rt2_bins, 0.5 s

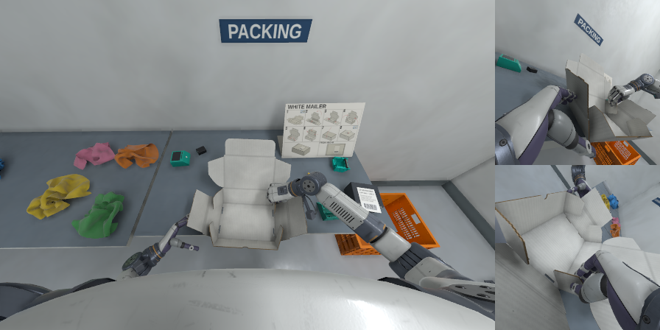R 438 -121 877, 22 0 -98, -3 100 -1, 0, tips 15 39 123, 20 51 125, 4 51 124, -13 49 121, -27 50 110. L 308 202 867, 12 -96 -27, -95 -3 -31, 96, tips 15 12 123, 21 -105 124, 4 -106 125, -13 -107 122, -28 -105 102. Base. Head 0 53. Camera 124 1 1558, 60 0 -80, 0 -100 0

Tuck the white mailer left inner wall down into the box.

0 105 129 119 124 65 128 255 128 128 128 128 128 128 128 128 128 128 128 128 128 128 128 124 102 133 122 102 140 0 128 128 128 128 128 128 128 128 128 128 128 128 128 128 128 128 128 128 128 128
